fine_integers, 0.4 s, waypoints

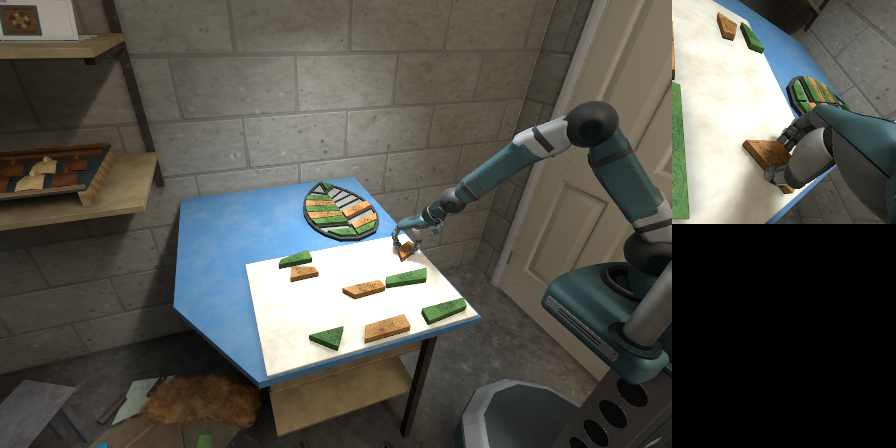R 489 392 36, -2 2 -100, 79 62 0, 37, tips 15 19 124, 21 72 126, 4 70 125. Base. Camera -289 915 711, 79 -28 -54, -32 -95 2
48934,39152,3594,-13601,-27974,-188,3731,1472,1868,12442,2088,7200,12552,405,6999,12523,0,0,0

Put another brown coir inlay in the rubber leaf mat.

47133,41044,6962,-12942,-28374,-596,2231,1598,3041,12263,2091,6498,12438,411,6794,12456,2,0,-2
